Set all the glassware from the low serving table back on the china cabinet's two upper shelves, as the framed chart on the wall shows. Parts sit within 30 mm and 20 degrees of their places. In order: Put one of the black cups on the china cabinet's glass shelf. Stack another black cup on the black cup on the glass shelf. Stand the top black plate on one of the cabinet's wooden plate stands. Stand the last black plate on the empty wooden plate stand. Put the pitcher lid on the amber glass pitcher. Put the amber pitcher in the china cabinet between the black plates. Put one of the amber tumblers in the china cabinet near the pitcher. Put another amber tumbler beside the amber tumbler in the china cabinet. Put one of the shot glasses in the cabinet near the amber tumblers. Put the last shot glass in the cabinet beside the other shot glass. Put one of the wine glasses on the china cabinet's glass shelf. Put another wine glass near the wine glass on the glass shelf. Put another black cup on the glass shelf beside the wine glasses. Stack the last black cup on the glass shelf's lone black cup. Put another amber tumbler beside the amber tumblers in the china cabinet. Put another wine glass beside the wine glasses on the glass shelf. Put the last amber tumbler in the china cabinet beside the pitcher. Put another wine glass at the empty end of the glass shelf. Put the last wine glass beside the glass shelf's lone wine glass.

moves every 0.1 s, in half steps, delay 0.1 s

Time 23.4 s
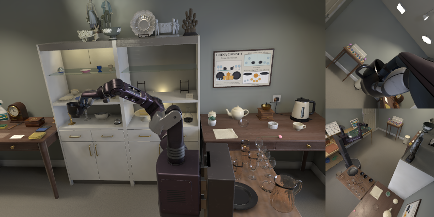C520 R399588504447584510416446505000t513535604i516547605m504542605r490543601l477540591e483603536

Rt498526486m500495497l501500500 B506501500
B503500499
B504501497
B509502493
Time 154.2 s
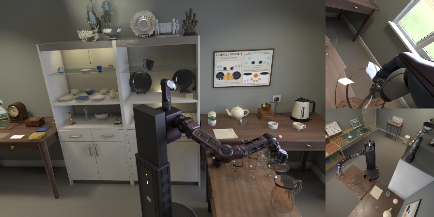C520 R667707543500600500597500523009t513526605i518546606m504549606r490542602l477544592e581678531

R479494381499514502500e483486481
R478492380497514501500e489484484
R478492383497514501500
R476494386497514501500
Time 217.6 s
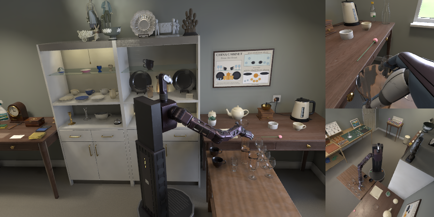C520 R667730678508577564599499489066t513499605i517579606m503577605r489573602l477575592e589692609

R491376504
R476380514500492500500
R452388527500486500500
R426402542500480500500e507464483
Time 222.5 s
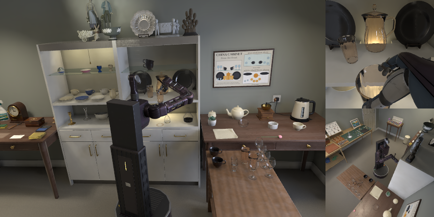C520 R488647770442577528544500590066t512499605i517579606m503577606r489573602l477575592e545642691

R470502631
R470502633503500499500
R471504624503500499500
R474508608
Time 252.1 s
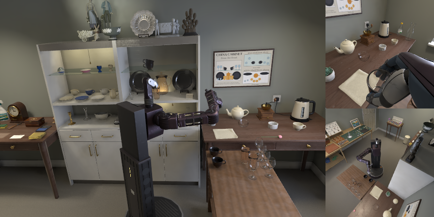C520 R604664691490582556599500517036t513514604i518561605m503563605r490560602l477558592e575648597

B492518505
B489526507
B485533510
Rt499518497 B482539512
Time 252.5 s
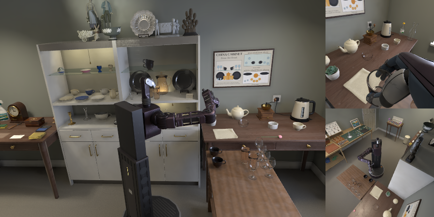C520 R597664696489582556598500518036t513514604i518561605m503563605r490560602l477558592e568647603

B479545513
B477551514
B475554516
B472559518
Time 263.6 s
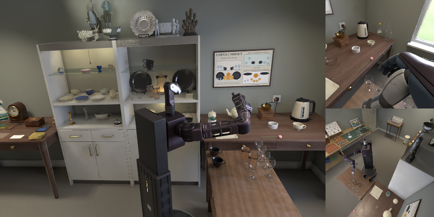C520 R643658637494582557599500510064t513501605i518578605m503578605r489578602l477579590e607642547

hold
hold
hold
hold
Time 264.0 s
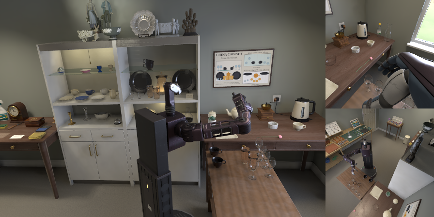C520 R643658637495582557599500510064t513501605i518578605m503578605r489578602l477579590e608642546

R485510517505492503500t500499500i500501500m500501500r500502500l500501500
R468524535512482507500t500496500i500504500m500504500r500504500l500503499
R452542553522470510500r500504500l500503499
R448554557531464514500t500495500i500505500m500506500r500506500l500504498
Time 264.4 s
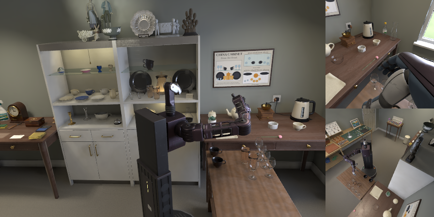C520 R639661641487579560598502518069t513499605i518580606m503580605r489580602l476581589e608644546

R455564545544468519500t500496500i500504500m500505500l500504498
R471568522553476520500t500494499i500505499m500506500r500506500l500504498
R500578477556492519500t500495499i500505499m500505500r500505500l500504498
R525586438555508516500t500495498i500505498m500505499r500505499l500504498
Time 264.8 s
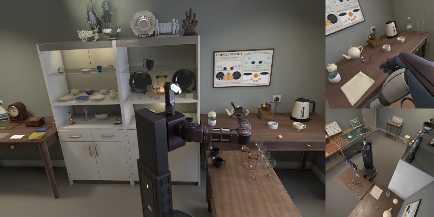C520 R631673649466555576592505538081t513493604i518586605m503586606r489587603l476586587e609658543

R540588408546522513500
R542584397533528508500
R540582393520532505500
R534578390514532504500
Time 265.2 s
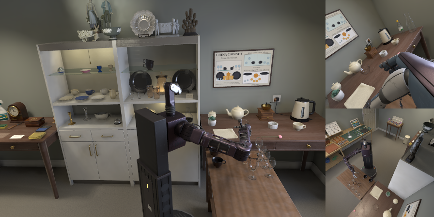C520 R640689631475529592597502525081t513488602i518587605m503590605r489590602l476589585e601674527

R530576386508532502500
R523574381503532502500
R517570380498532499500
R511568379496534500500
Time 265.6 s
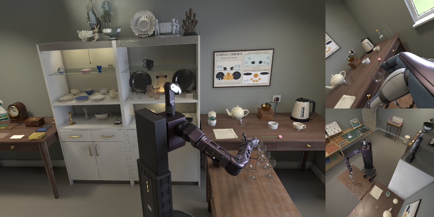C520 R646704609495525597600503504081t513488602i518587605m503590605r489591602l476589585e588687513

R506564376494534499500
R501564375492532498500
R500572386489528498500
R499582407489526498500
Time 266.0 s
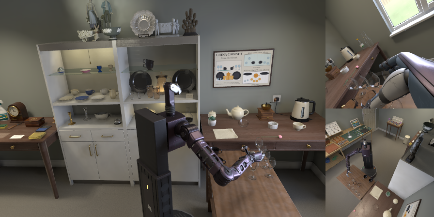C520 R648717584516529594599501483081t513488602i518587605m503590605r489591602l476589585e571696503

R502594450491518499500
R503600490496510500500
R505584515
R506560517
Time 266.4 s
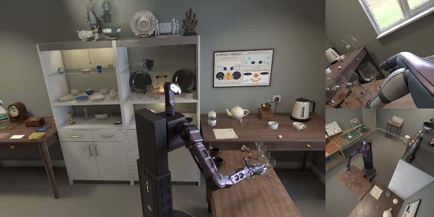C520 R649735575525533591596500473081t513488602i518587605m503590605r489591602l476589585e561705505

R503530511
hold
hold
R499500502
hold
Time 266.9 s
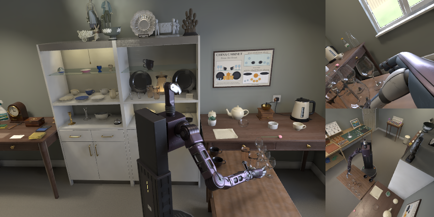C520 R649741577526533591596500473081t513488602i518587605m503590605r489591602l476589585e561710510

R504506514505502499500
R507518535515502495500
R512530558526500492500
R516536572528500491500
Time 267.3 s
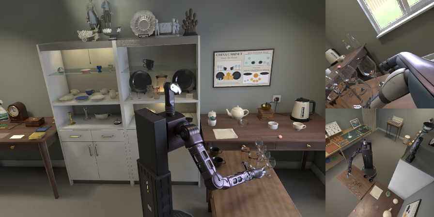C520 R650743581527527593596500472081t513488602i518587605m503590605r489591602l476589585e561713513

R517534573525500494500t500508502i500495501m500496501r500496501l500496502
R515532565516502496500i500495501e515530585
R512526554i500497500r500494500e512520570
R510520546i500501499m500495500r500495500l500501500
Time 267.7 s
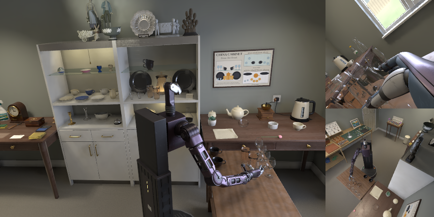C520 R654750595528511595596500472077t513494604i517580607m503587605r489587602l476585587e564721531

R508512533500500500500i500503498r500496500
R504506516t500496500i500506499m500496500r500495500l500505497
Ri500507498m500495500r500495500
Rm500495500r500495500
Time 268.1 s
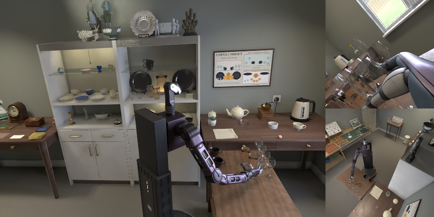C520 R655752600528511595596500472076t513494604i517582606m503582605r489581602l476588586e566722539

Rm500495500r500495500
Rm500495500r500495500
Ri500501500m500495500r500495500
Rm500495500r500495500
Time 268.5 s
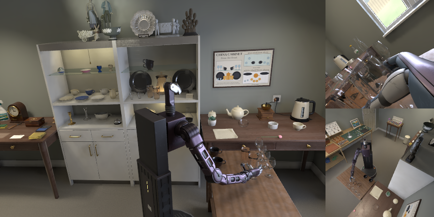C520 R655752600528511595596500472077t513492604i517587605m503576605r490575602l476590584e566722539

Rm500495500r500495500
R497500501m500495500r500495500
Rt500503501m501500500r500503500
Rt500516503i500493502m500498499r500505500
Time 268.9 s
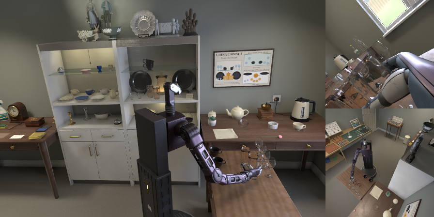C520 R655752600528511595596500472075t513492604i517587605m503571605r490569602l476590584e566722539

Rt500530502i500486503m500494499l500499501
Rt501538499i500481503m500491498
Rt501530498i500485502m501487498l500498501
Ri499486501m501485497r500499500l500498502
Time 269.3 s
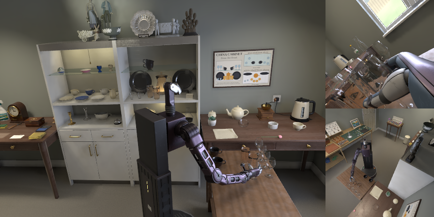C520 R655752600528511595596500472058t513505606i518579607m503573605r490574602l476589585e566722539

Rt500527497i499486501
hold
Rm501485497l500498501
Rl500498501
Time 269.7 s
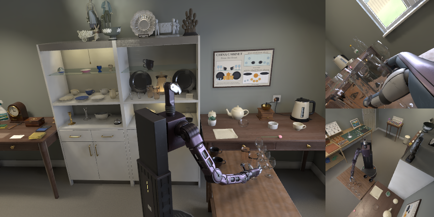C520 R655752600528511595596500472057t514506606i518578607m503573605r490574602l477586587e566722539

Rl500497501
Rl500497501
Rt499526497l500497501
R500492500l500497501
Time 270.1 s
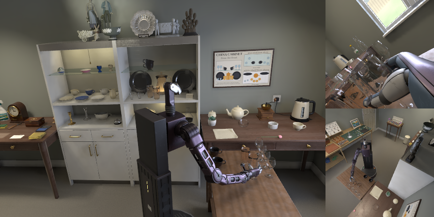C520 R655752600528511595596500472057t514506606i518578607m503572605r490573602l477579590e566722539

R500470500l500497501
R499442502
R497412501t502526498l499499501
R497390501
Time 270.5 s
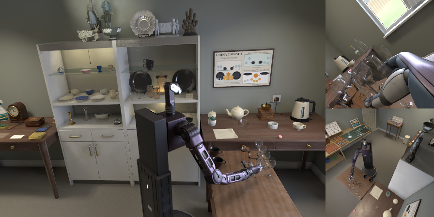C520 R655745600528511595596500472056t511506606i518577607m503572605r490573602l478573592e565722536

R496380500
R497374501
R497372498
R500374488501500498500
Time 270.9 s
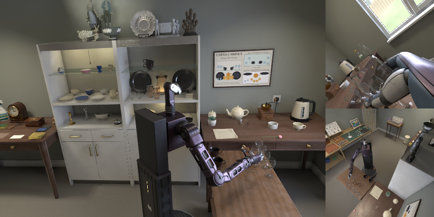C520 R655721600528511595596500471056t512506606i518577607m503572605r490573602l477574592e566718527

R500378468501504498500e523456449
R502378445501510498500e518450441
R504384426501514498500
R507388414501516498500
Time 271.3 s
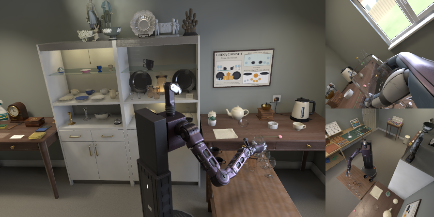C520 R656697592533511594594500467056t512506606i518577607m503572605r490573602l477574592e570710517

R513392408500518500500
R515394407500518500500t503526497i499489501
R516392405498518499500e503422439
R512392405501516498500e497420442
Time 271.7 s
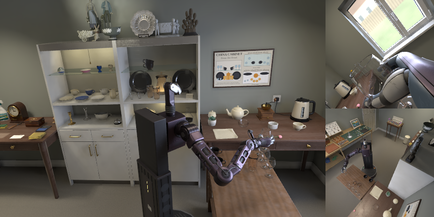C520 R659676573544511589590500456056t512506606i517578607m503572605r490573602l477574592e571698505

R505390408501516498500
R497388410500516500500
R490386411500518500500
R482386413500518500500
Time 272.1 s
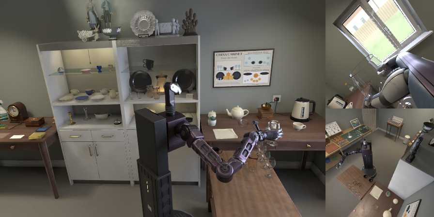C520 R660654554553511584585500447056t513506606i517578607m503572605r490573602l477574592e570683495

R472386414501518498500
R465386414501518498500
R459386416501520498500
R460390418500520500500
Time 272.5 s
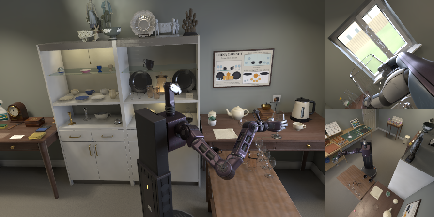C520 R655632537563510577578500437056t513506606i517578607m503572605r490573602l477574592e570678492

R462398422500518500500
R469408431500516500500
R476430446500512500500
R485450463500510500500
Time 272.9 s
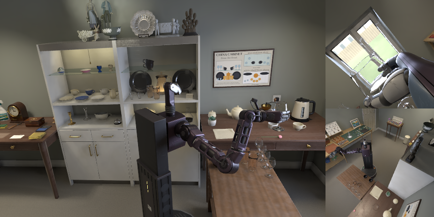C520 R648613522571511570570500429056t513506606i517578607m503572605r490573602l477574592e573670492

R492474482
hold
hold
hold
Rt500526498m501485498
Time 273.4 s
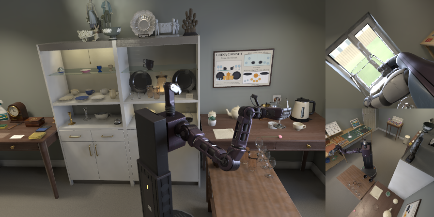C520 R647608518573511567568500427056t513506606i517578607m503572605r490573602l477574592e574666492

hold
R500500504
hold
hold
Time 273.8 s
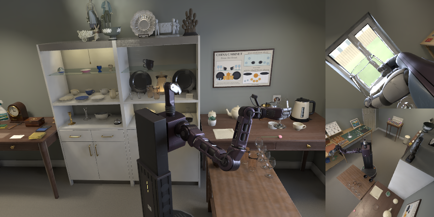C520 R647609519573511567568500426056t512506606i517578607m504572606r490573602l477574592e574666492

hold
R499494502
R499484502e495484497
R498468503e495470497
R498456503e497458498
R498446503e500450500
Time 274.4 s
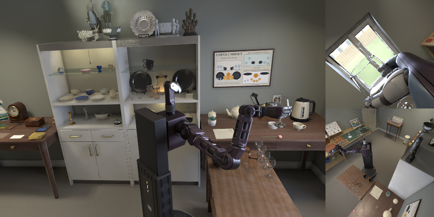C520 R647606518573511567568500427056t512506606i517578607m504572606r490573602l477574592e574663491

R501438503t502526498m500485497e503442499
R499448502e502450501
R498452503e500456500
R498454503e498456499
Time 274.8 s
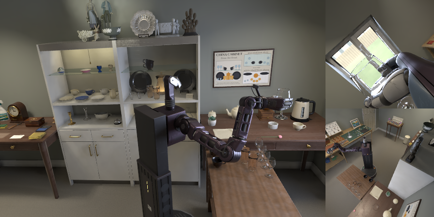C520 R647595518573511567568500427056t512506606i517578607m503572606r490573602l477574592e574652491

R498456503e498458499
R498458503e500462500
R498460503e500464500
R499460502e500464500
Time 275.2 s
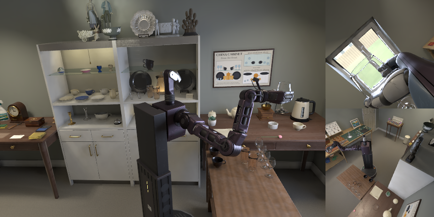C520 R647586519573511567568500427056t512506606i517578607m503572606r490573602l477574592e574644491

R499462502e500466500
R498464503e500466500
R500468504e498470499
R500466504e498470499
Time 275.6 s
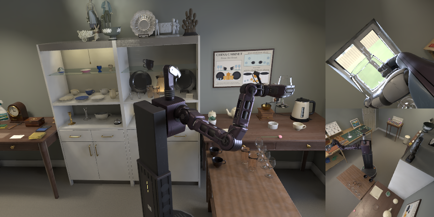C520 R647579518573511567568500426056t512506606i517578607m503572606r490573602l477574592e574636491

R498472503e497474501
R498484503e496486500
hold
hold
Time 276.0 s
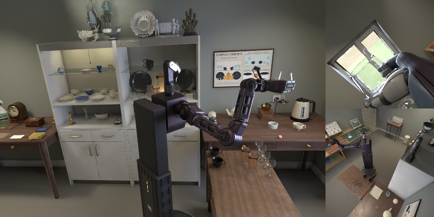C520 R647574519573511567568500426056t512506606i517578607m503572606r490573602l477574592e573631491

hold
hold
hold
B500501501
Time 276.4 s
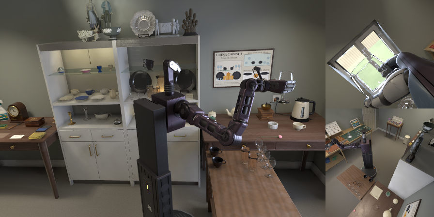C520 R647574519573511567568500426056t512506606i517578607m503572606r490573602l477574592e573631491

B502505503
B504512507
B506520511
B508527515
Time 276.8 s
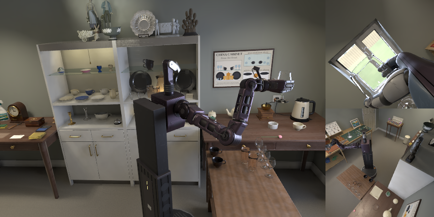C520 R647574523572510568569500427056t512506606i517578607m503572606r490573602l477574592e574631494

B511533519
B513539522
B514545525
B515550528
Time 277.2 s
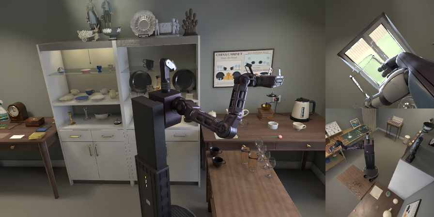C520 R645574548568511573573500432056t512506606i517578607m503572606r490573602l477574592e574631512

B516555532
B517559534
B519563536
B520566537
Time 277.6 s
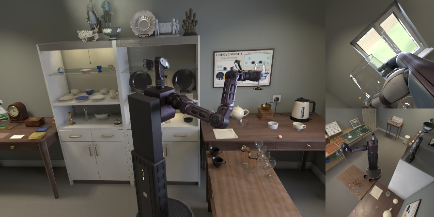C520 R640574586561511579579500439056t512506606i517578607m503572606r490573602l477574592e573631542

B520569539
B520570540
R495496501 B521570540
B521571540
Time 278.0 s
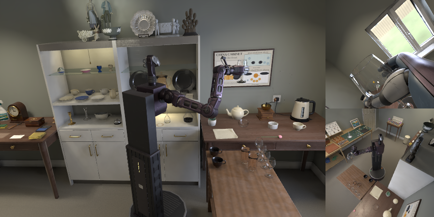C520 R629574632551511585586500448056t512506606i517578607m503572606r490573602l477574592e567631580

B521571540
B520569539
B520568538
B519565537
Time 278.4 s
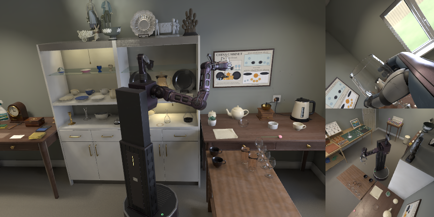C520 R612574677541511591591500459056t512506606i517578607m503572606r490573602l477574592e557631618

B518561535
B517557533
B516552530
B514547527
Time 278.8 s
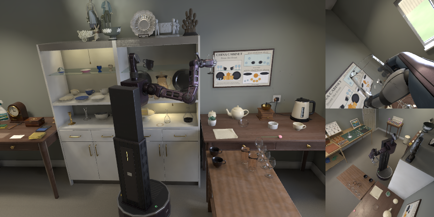C520 R593574714532511594595500468056t512506606i517578607m503572606r490573602l477574592e544631650

B513542524
B511536520
B509529516
B507522512
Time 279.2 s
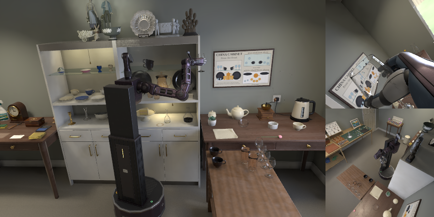C520 R578574737525511596597500475056t512506606i517578607m503572606r490573602l477574592e533631672

B505516509
B503509505
hold
hold
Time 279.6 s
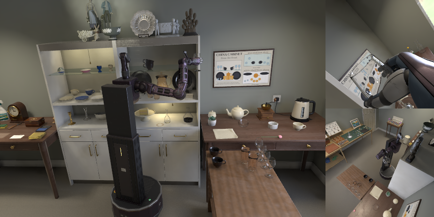C520 R573574745523511597597500477056t512506606i517578607m503572606r490573602l477574592e528631680

hold
hold
hold
hold
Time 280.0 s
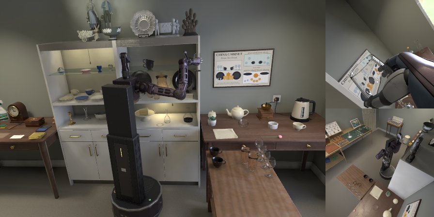C520 R574574744523511597597500477056t512506606i517578607m503572606r490573602l477574592e528631680

hold
hold
R482500519499496502500
R464500541497490501500
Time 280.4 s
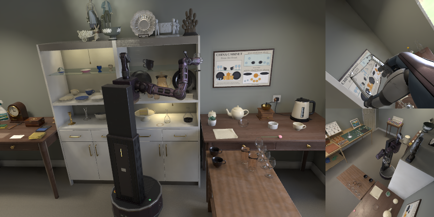C520 R573574744523511597597500477056t512506606i517578607m503572606r490573602l477574592e528631680

R444500564497484501500
R436502581496482502500
R452502602496486502500
R479502618499492502500
